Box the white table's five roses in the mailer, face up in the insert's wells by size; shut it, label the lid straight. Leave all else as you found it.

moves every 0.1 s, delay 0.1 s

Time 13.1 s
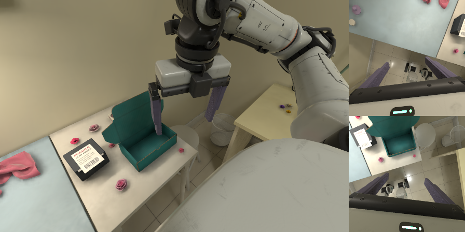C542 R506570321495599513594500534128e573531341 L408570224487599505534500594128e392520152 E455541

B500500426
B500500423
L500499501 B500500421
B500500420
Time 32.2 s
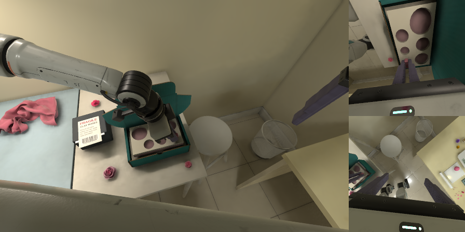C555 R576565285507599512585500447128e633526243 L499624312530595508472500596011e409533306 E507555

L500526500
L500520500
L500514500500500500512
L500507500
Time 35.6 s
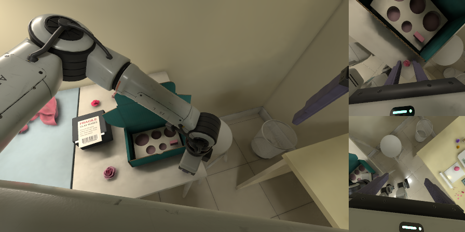C555 R576565284507599512585500447128e632526244 L512641295494600503541500591039e453538311 E507555

hold
L501500500500500500497
hold
L500500500500500500497
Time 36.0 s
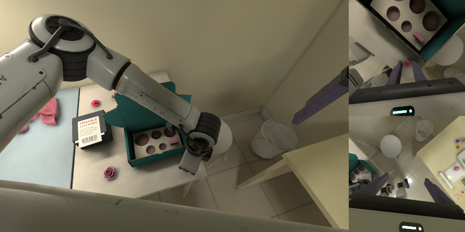C555 R576565284507599512585500447128e632526244 L512641295493600503541500591033e453538311 E507555

hold
L500500500500500500497
hold
L500500500500500500497
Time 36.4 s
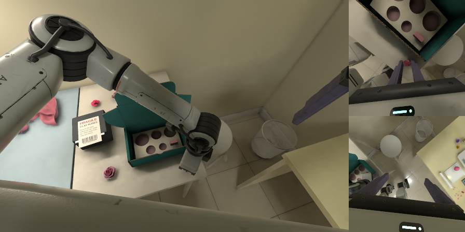C555 R576565284507599512585500447128e632526244 L512641295493600503541500591026e453538311 E507555

hold
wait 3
L500485500
L498470500
L490461501
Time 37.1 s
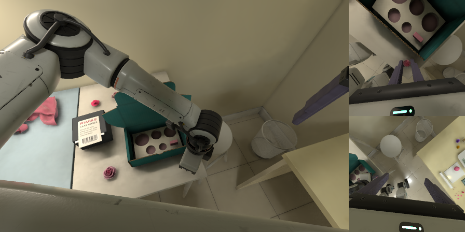C555 R576565284507599512585500447128e632526243 L512637295494600503541500591026e452536311 E507555

L481459503
L470467513
L462479524e456480499
L461494529
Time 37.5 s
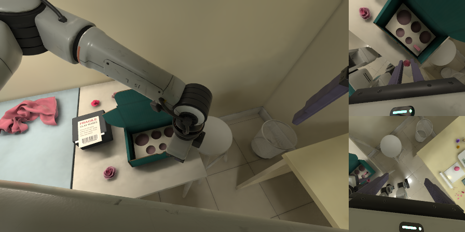C555 R576565285507599512585500447128e632526244 L502621299494600503541500591026e441525312 E507555

L465507528
L477519520
L488523511
L495516504
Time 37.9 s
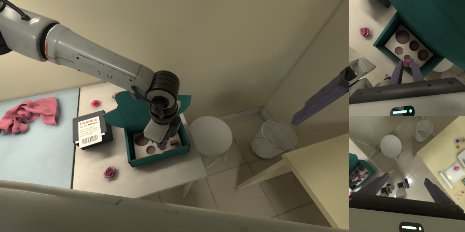C555 R576565284507599512585500447128e633526243 L489626309494600502541500591026e426525311 E507555

hold
hold
hold
L500508500
L500516500
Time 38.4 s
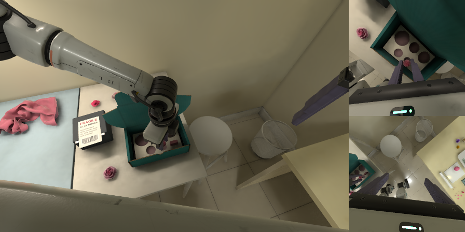C555 R576565284507599512585500447128e633526243 L488629309493600503541500591026e426527311 E507555

L500516500
L500512500500501500506
L500507500
hold
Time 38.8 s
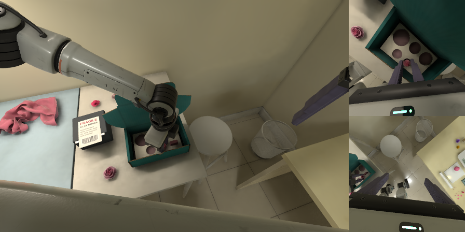C555 R576565284507599512585500447128e633526243 L488635309493600502541501591026e427531312 E507555

hold
hold
hold
hold
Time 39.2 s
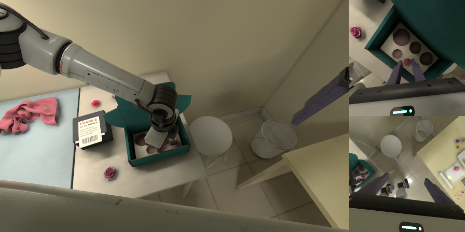C555 R576565285507599512585500447128e633526244 L488635309493600503541500591032e427531312 E507555

hold
L500496501
L500493501500499500485
L500494500
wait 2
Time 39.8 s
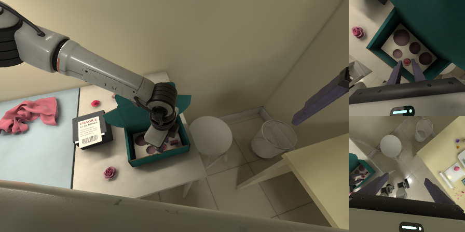C555 R576565284507599512585500447128e633526243 L488633309493600503541500591017e427530312 E507555

hold
L500503500
L500506500
L500506500
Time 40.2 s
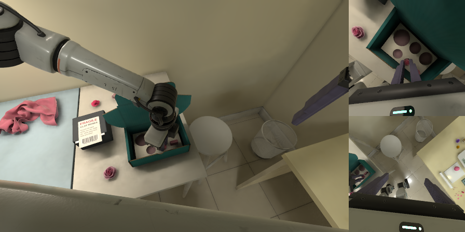C555 R576565285507599512585500447128e633526243 L488634309493600502541500591017e427530312 E507555

L500504500
hold
hold
hold
L500486500
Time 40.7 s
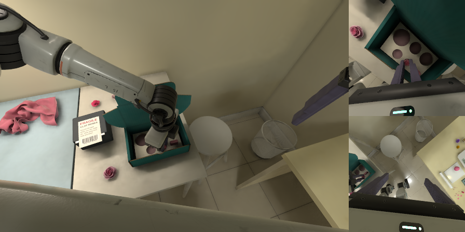C555 R576565285507599512585500447128e633526243 L488635310493600503541500591017e427532312 E507555

L500469500e495479498
L500453501500495500500e491471496
L498444501500489500500e488467493
L496439503500484500500e486465490
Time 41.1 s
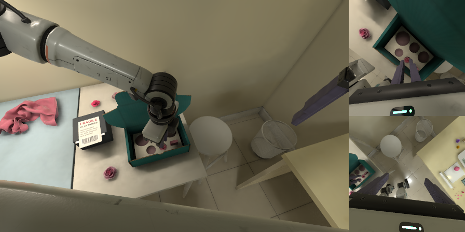C555 R576566285507599512585500447128e633526243 L488623310494600503538500593017e424524311 E507555

L494437506500480500500
L491438510499479501500
L487440514499478501528
L482445521499478501500
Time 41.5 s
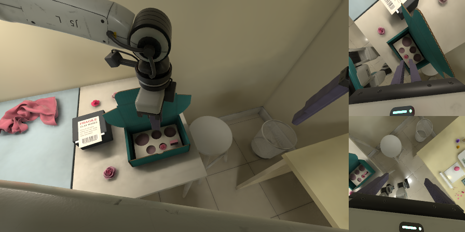C555 R576565284507599512585500447128e633526244 L486595312494600501511500599017e418509306 E507555

L477451529500478500500
L473466540500478500500e486489490
L469482547500478501500
L468501550500478501500
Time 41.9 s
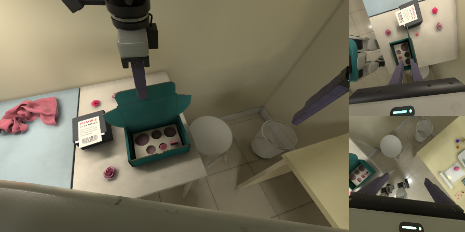C555 R576565285507599512585500447128e633526244 L475574328494600498474500596044e409503300 E507555

L468517549500478501500
L467532542500478501500
L468543532501478500500
L469552516501479500500
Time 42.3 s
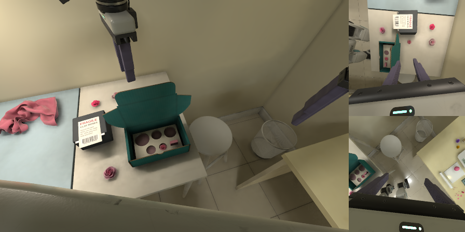C555 R576566284507599512585500447128e633526243 L460583347495600495443501582045e406511302 E507555

L471556500501479501500e482519496
L476557488501478501500
L480557481501478500500
L484557479501480500500
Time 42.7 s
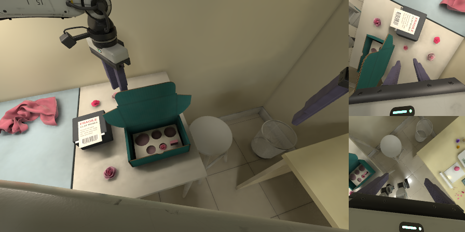C555 R576565284507599512585500447128e632526243 L449607346496600494419500559045e398520300 E507555

L487553481501483500500
L493543487500489500500
L497531493
L499517498
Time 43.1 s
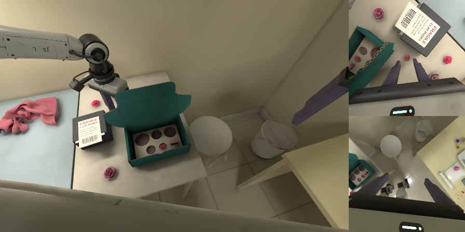C555 R576565284507599512585500447128e633526243 L444628339497600493409500540045e396528299 E507555

hold
hold
hold
hold
L500513501
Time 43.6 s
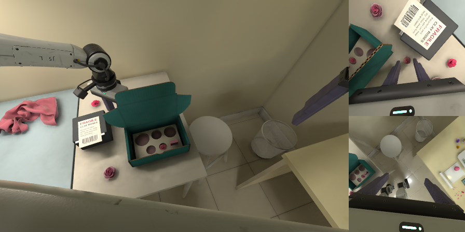C555 R576565284507599512585500447128e633526243 L444631338497600493409500541045e396529299 E507555

L500526501e507510505
L500526500
L500518500
L500509500
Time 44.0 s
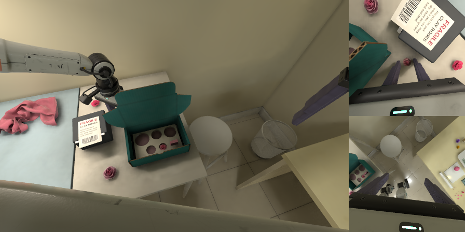C555 R576565284507599512585500447128e633526243 L444639339497600493409500541045e398532301 E507555

L500502500
hold
L500500500500500500485
hold
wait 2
